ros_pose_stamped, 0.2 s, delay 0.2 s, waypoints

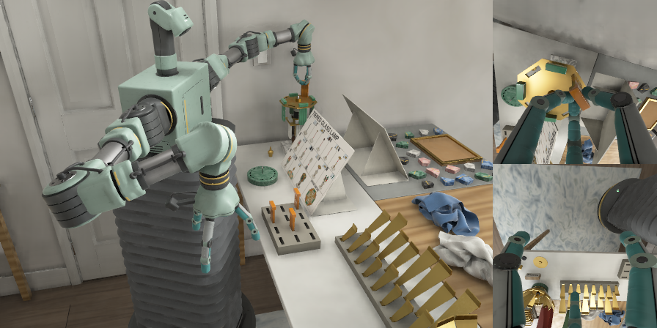R 336 -451 373, 0 0 -100, 0 100 0, 142, tips 0 -82 147, 71 41 147, -71 41 147. L 314 781 333, 2 7 -100, 29 96 7, 9, tips 0 21 146, 6 -5 144, -6 -5 144. Base. Camera 612 -1128 969, -26 83 -49, 96 28 -3
right_pose: {position: {x: 0.3358, y: -0.4506, z: 0.3726}, orientation: {x: 0.001, y: 1.000, z: 0.000, w: 0.001}}
right_gripper: {position: 0.1421}
right_thumb: {thumb_x: 0.0000, thumb_y: -0.0818, thumb_z: 0.1467}
right_index: {index_x: 0.0708, index_y: 0.0408, index_z: 0.1467}
right_middle: {middle_x: -0.0707, middle_y: 0.0408, middle_z: 0.1467}
left_pose: {position: {x: 0.3141, y: 0.7807, z: 0.3334}, orientation: {x: 0.146, y: 0.989, z: 0.035, w: 0.006}}
left_gripper: {position: 0.0088}
left_thumb: {thumb_x: 0.0000, thumb_y: 0.0210, thumb_z: 0.1461}
left_index: {index_x: 0.0060, index_y: -0.0052, index_z: 0.1443}
left_middle: {middle_x: -0.0064, middle_y: -0.0052, middle_z: 0.1436}
base: {forward: 0.0000, left: 0.0000, turn_left: 0.000}

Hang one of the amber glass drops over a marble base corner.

right_pose: {position: {x: 0.3359, y: -0.4502, z: 0.3727}, orientation: {x: 0.001, y: 1.000, z: 0.000, w: -0.001}}
right_index: {index_x: 0.0707, index_y: 0.0408, index_z: 0.1468}
left_pose: {position: {x: 0.3137, y: 0.7806, z: 0.2801}, orientation: {x: 0.146, y: 0.989, z: 0.039, w: 0.008}}
left_gripper: {position: 0.0000}
left_thumb: {thumb_x: 0.0000, thumb_y: 0.0154, thumb_z: 0.1441}
left_index: {index_x: 0.0020, index_y: -0.0012, index_z: 0.1418}
left_middle: {middle_x: -0.0024, middle_y: -0.0027, middle_z: 0.1416}
base: {forward: 0.0000, left: -0.0001, turn_left: 0.000}
